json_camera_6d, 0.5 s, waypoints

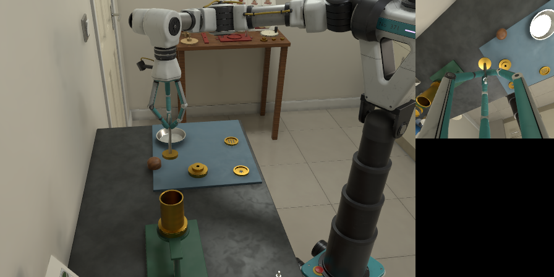R -114 -41 1173, 0 88 47, 82 -28 51, 4, tips 0 -8 199, 9 5 200, -7 4 199. Base. Camera 831, 0 -85 -53
{"arm": {"position": [-0.114, -0.041, 1.173], "rotation": [-0.576, -0.385, 0.721, 0.817, -0.277, 0.506], "gripper": 0.004, "thumb": [0.000, -0.008, 0.199], "index": [0.009, 0.005, 0.200], "middle": [-0.007, 0.004, 0.199]}, "base": [0.000, 0.000, 0.000]}

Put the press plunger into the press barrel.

{"arm": {"position": [-0.095, -0.013, 0.963], "rotation": [-0.920, -0.153, 0.361, 0.392, -0.379, 0.838], "gripper": 0.005, "thumb": [0.000, 0.005, 0.194], "index": [-0.009, -0.006, 0.192], "middle": [0.010, -0.004, 0.192]}, "base": [0.000, 0.000, 0.000]}
